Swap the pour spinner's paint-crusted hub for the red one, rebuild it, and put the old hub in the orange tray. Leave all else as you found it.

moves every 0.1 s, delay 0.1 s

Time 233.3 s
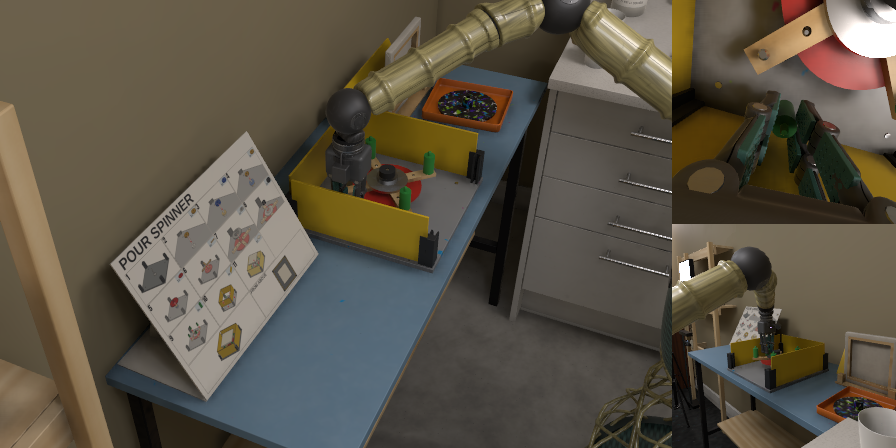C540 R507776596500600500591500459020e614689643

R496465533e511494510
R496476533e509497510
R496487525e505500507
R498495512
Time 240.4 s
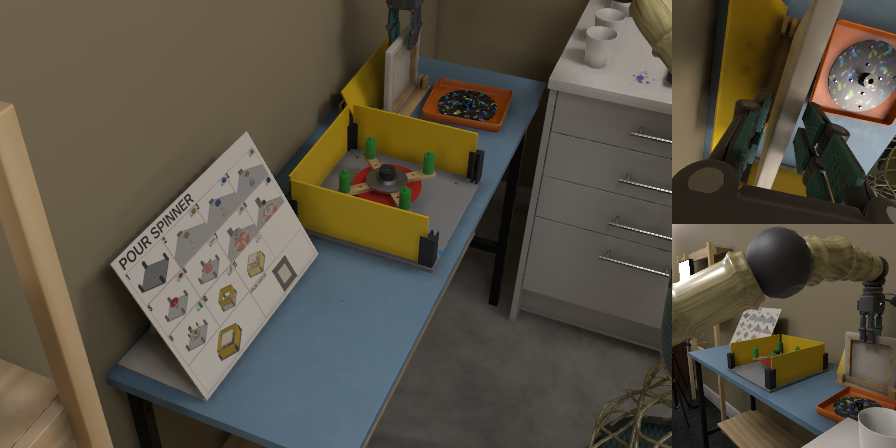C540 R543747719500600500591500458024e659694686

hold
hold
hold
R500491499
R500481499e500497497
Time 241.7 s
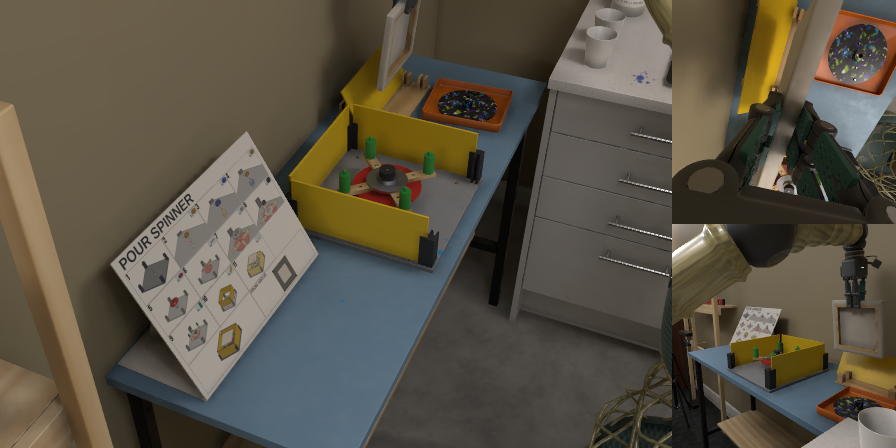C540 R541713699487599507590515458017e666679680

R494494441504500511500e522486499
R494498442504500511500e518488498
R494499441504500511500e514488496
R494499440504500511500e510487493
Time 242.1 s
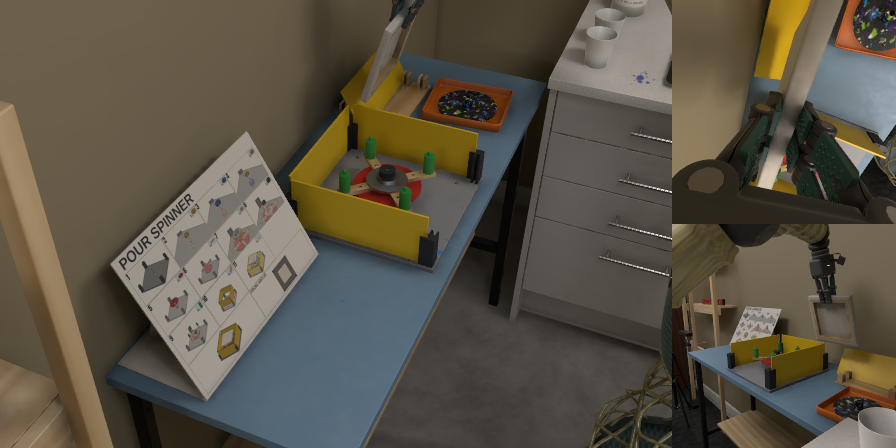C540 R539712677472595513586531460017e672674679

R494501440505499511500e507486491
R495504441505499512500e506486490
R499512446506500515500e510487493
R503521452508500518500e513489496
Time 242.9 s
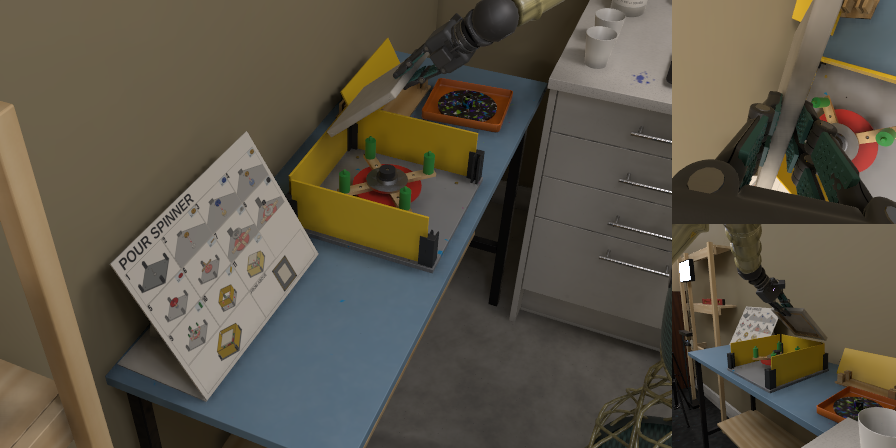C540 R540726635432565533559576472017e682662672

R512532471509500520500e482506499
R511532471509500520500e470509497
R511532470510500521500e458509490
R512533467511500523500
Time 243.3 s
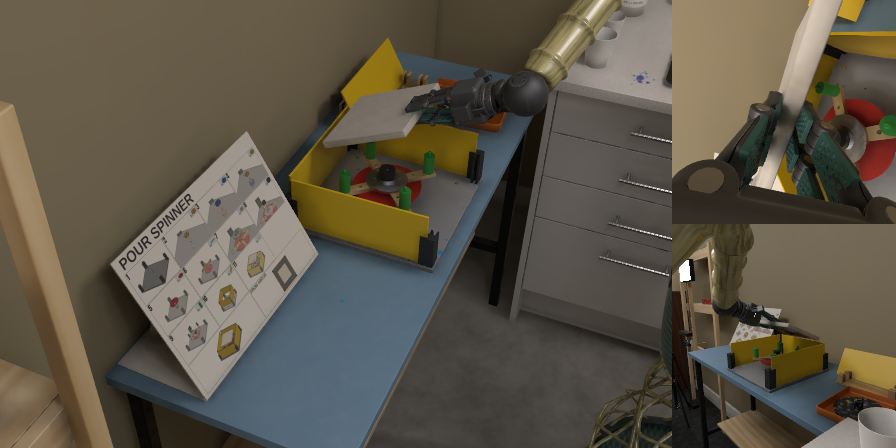C540 R545740622416536541532593485017e674663670

R513533467510500523500
R509527474508500518500
R506518483506500512500e456497464
R504508491503500507500e475486465
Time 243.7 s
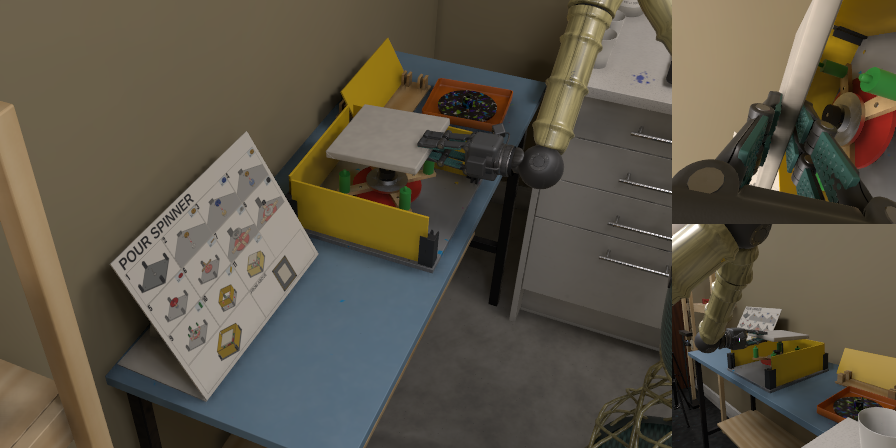C540 R550752610410505543504600498017e650669663

Re491491482
hold
hold
R500499499501500501500
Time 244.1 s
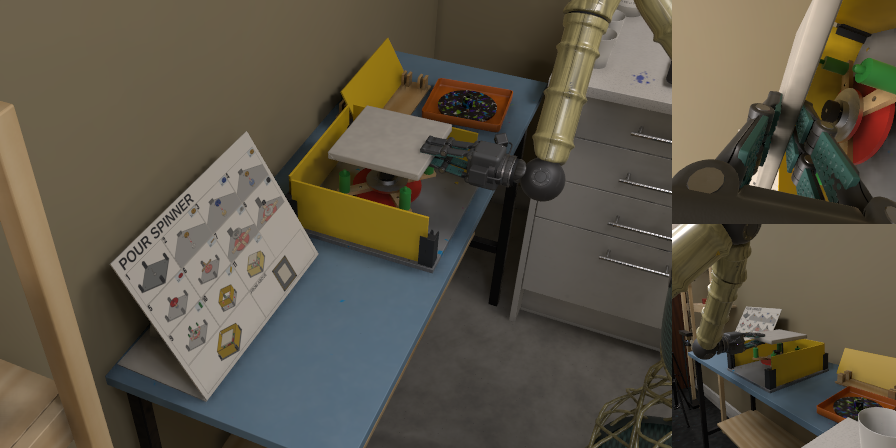C540 R550754609410501543500600499017e644666654

hold
R499501500
R498504500501500501500e493497489
R497509498e487493478
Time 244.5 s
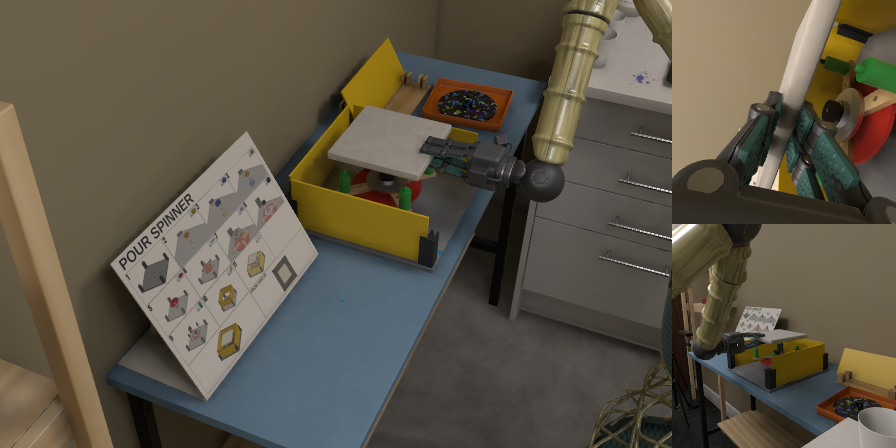C540 R550754609410500543499600500017e643666654

R497515497501500501500e481492469
R497519498501500501500e478494467
R498519499e479497471
R500516500e483500478
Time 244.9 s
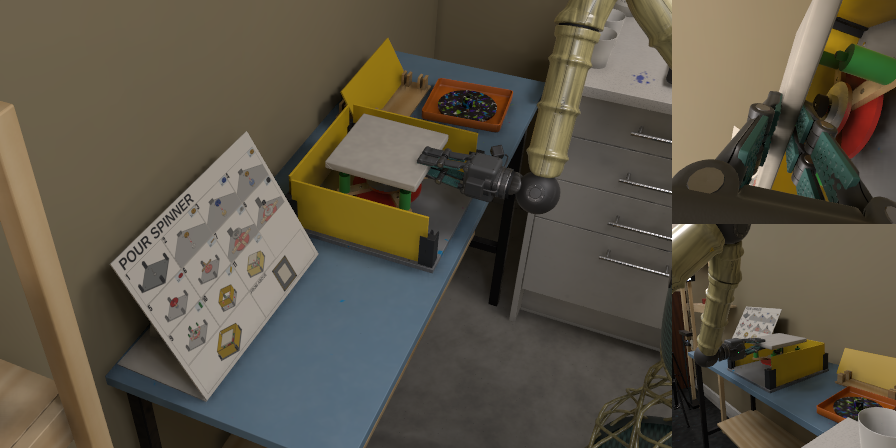C540 R549762608410498543498600501017e634663640

R501512500e488501484
R500509500e491501489
R500505499e494501493
R500502499e496501496
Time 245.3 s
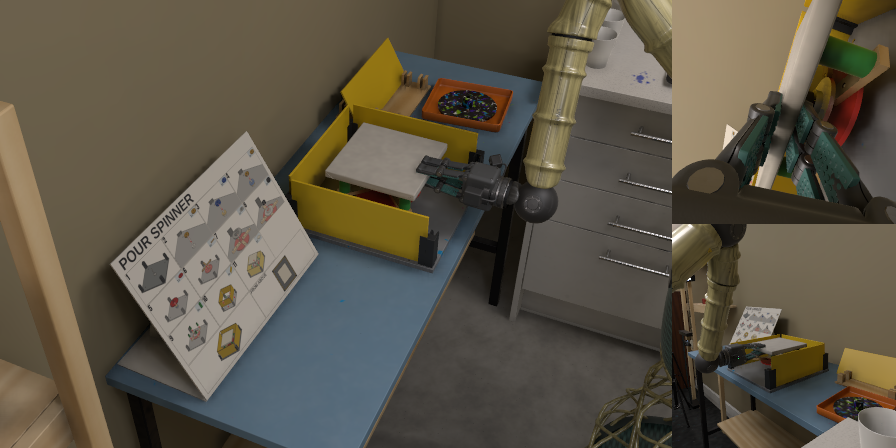C540 R549766608410498543498600501017e630663635

R500501500e498501498
hold
hold
hold
hold
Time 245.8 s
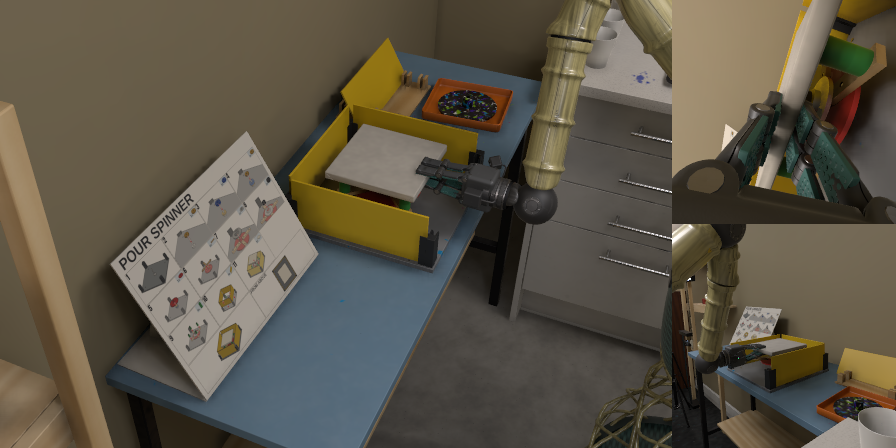C540 R549767608410498543498600501017e630663634

hold
R501500500
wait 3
R500500500500500500525
hold
hold
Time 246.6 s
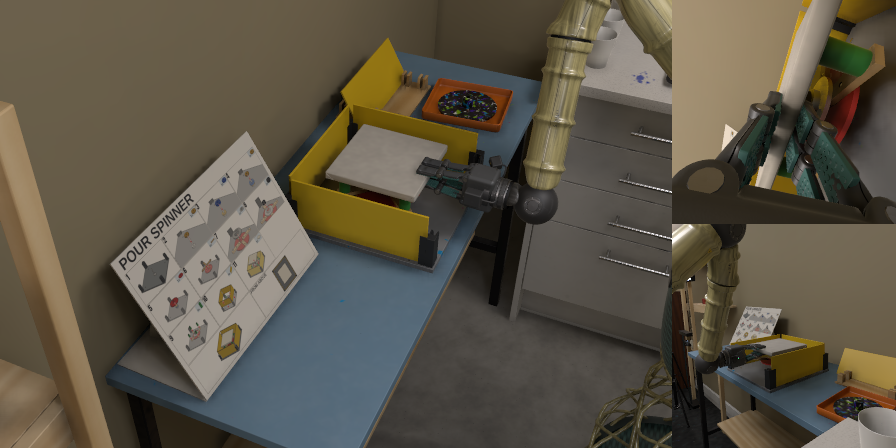C540 R549767608410498543498600501023e630663634

hold
hold
hold
R505499497e499495489
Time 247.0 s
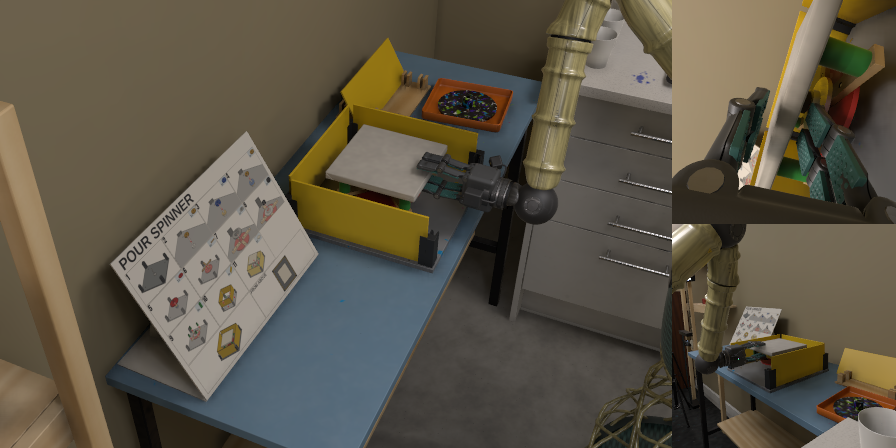C540 R549767608410498543498600501042e630663634

R511499495e499491483
R517498491e500493486
R519496490e502495493
R514489494e509491497
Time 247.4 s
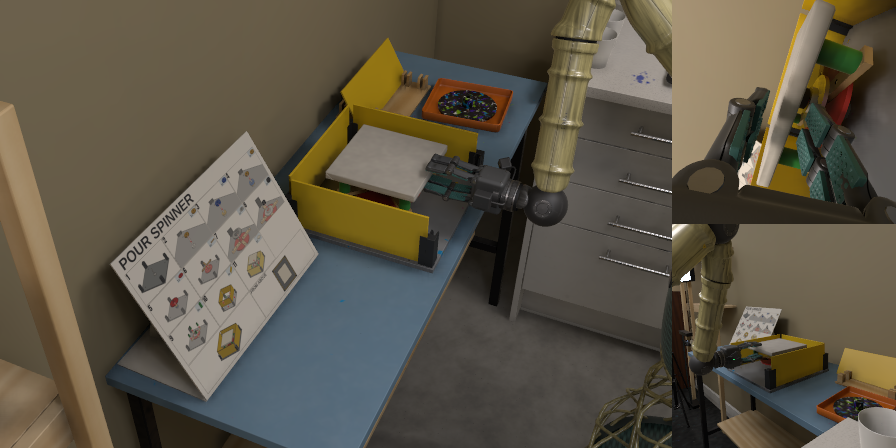C540 R555766605410498543498600501042e629660630

R508480496e518484499
R504469498e529478501
R501464500e536475503
R498471504499500497500e535479506
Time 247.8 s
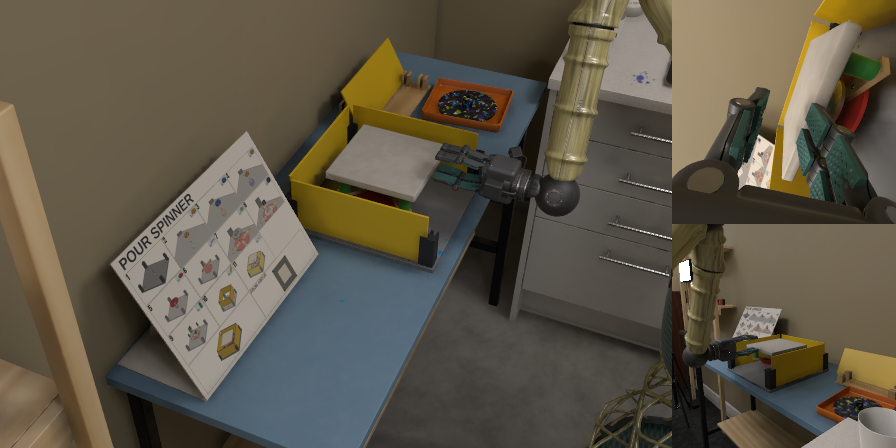C540 R558754604410498543498600501042e641651629

R495483509497500494500e534484511
R489493520494500487500e540487521
R484499530492500481500e548489527
R482500536490500477500e549489525
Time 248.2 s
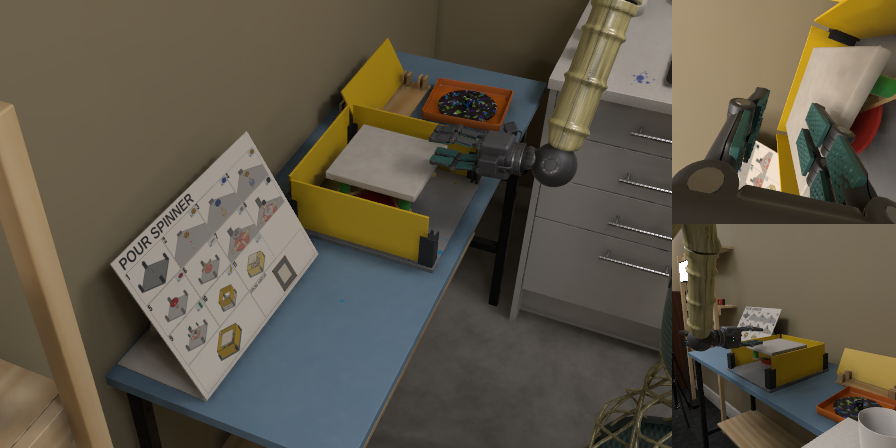C540 R554750610411513543512599495042e653646634

R482502537488500475500e544488514
R481501536488500475500e535485499
R483501533489500476500e520482480
R485500527490500481500e508481468
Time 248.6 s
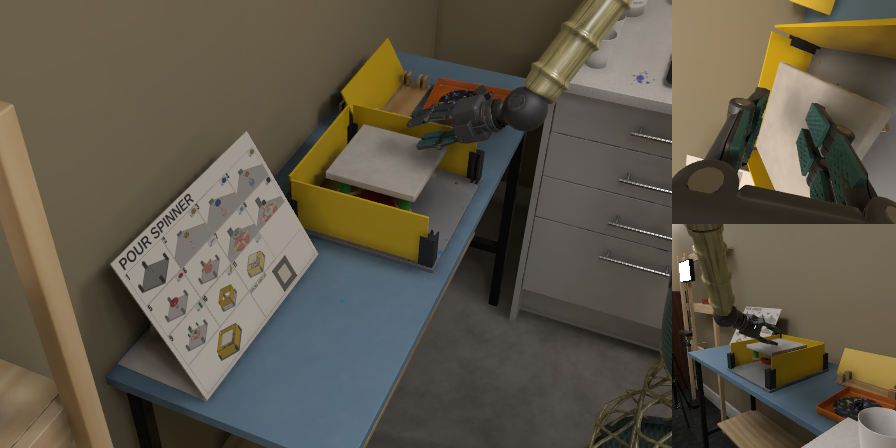C540 R546751626422550538546587479042e671641640

R489499519493500486500e499483464
R492500516495500488500e494488468
R492500516495500489500e494495484
R491501516495500489532e495507511
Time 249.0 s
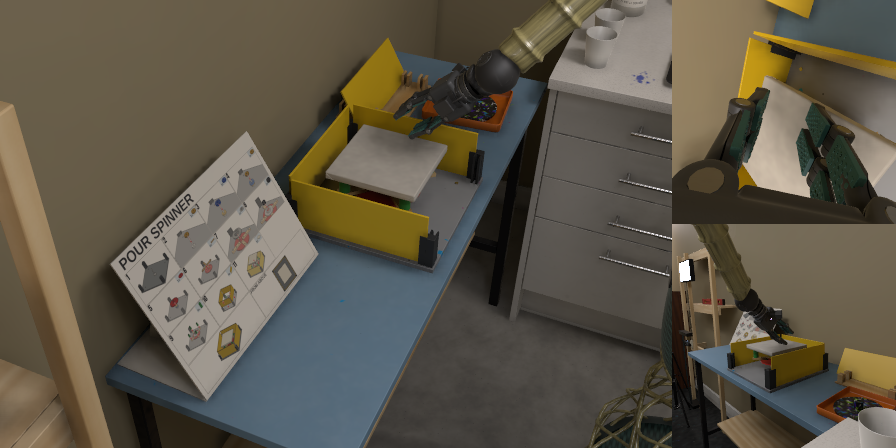C540 R542751635435569531563572471042e671634627

R491502518494500488500e498520541
R491502519493500487500
R491501520493500486500
R489501524493499484500
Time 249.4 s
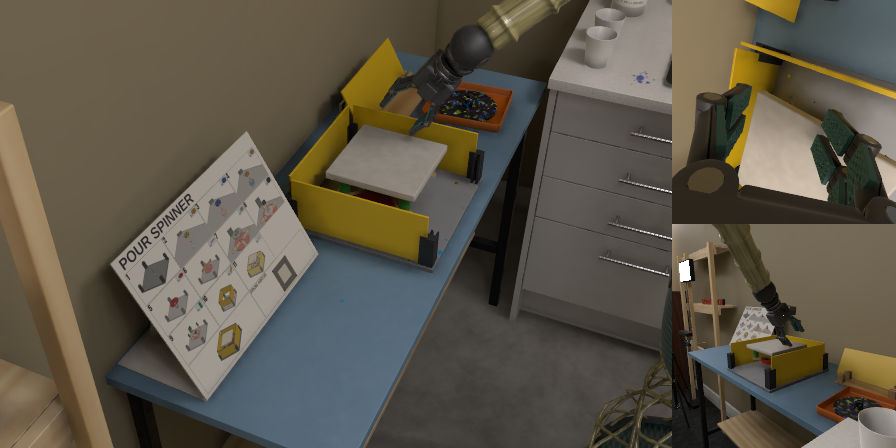C540 R537751644448582524574557465074e670641640

R486501533492499482500
R487502544492500483500
R490501552493500487500
R493499554495500491500e489530526
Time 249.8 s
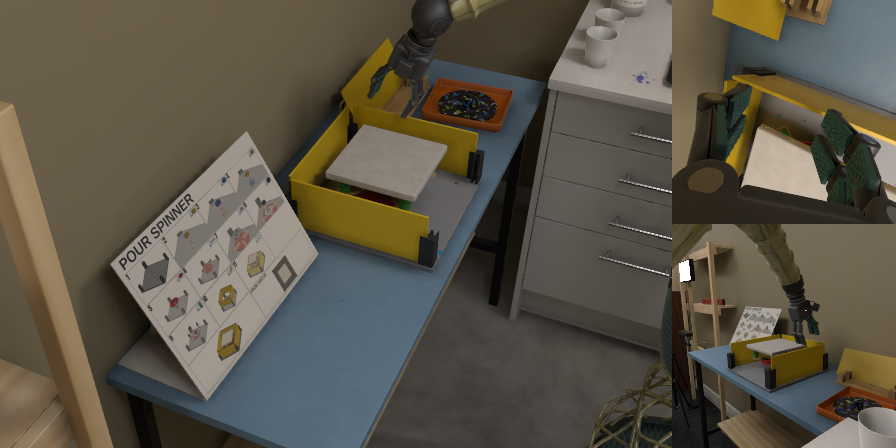C540 R532752663472595512586530460074e662661662

R495499556497500492500e489528522
R494500557498500493500e486526517
R494501557497500493500
R495501557497500493500
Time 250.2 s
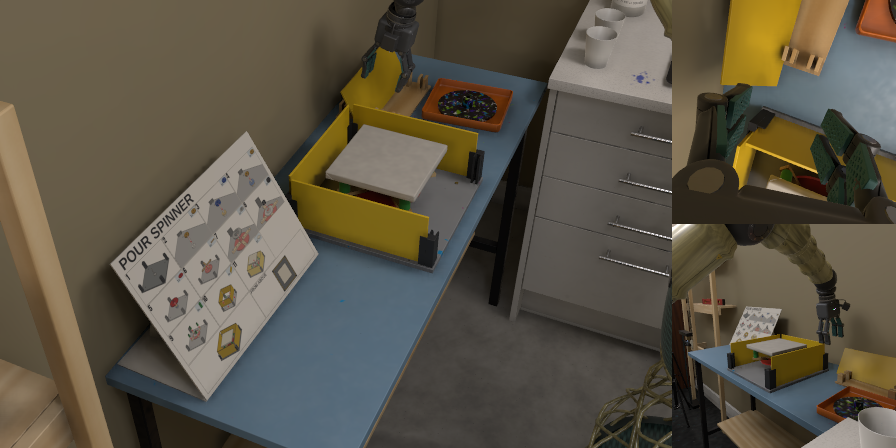C540 R530751685482598507589519459074e658670669

R494503557498500493500
R494506556498500493500
R493507555498500493500
R495506546498500494500
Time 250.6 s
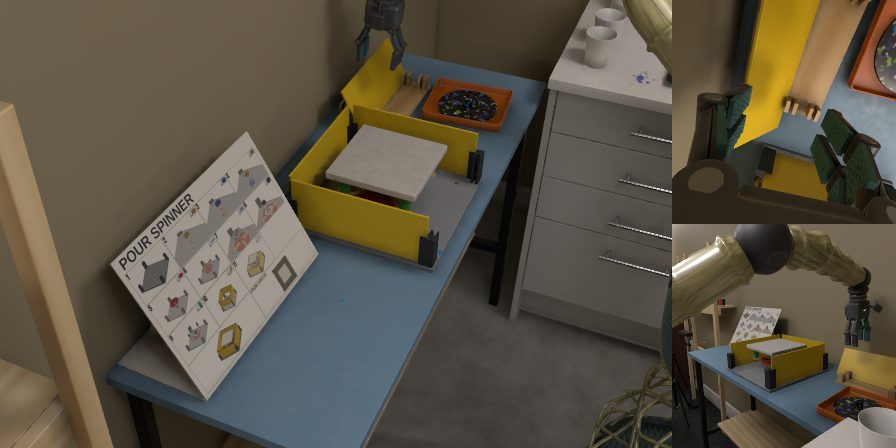C540 R528753710493600502591507458074e648683673

R496505533499500495500
R497502519
hold
hold
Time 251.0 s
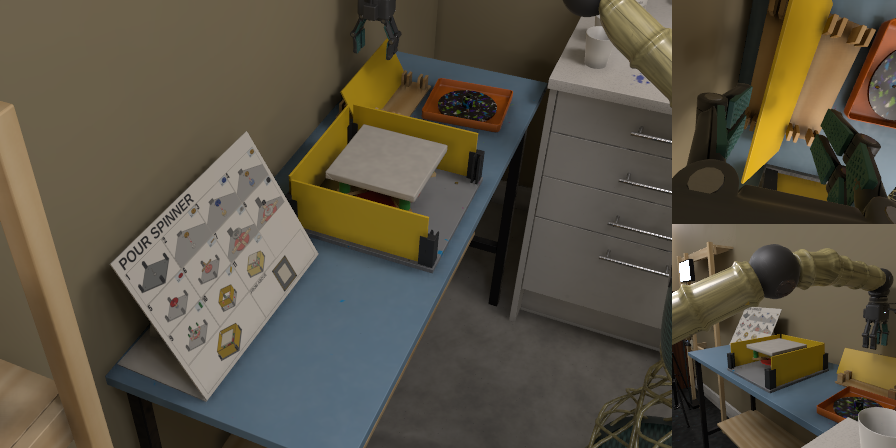C540 R527755724499600499591500458074e636695672

hold
hold
hold
hold
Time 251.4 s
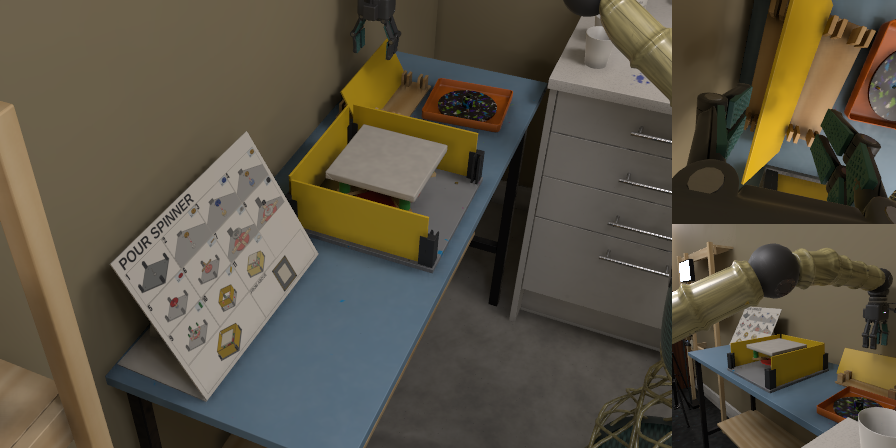C540 R527755723499600500591501458074e636695671

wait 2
R500507498
R500516497e502506505
R500525498e502510508
R500530499
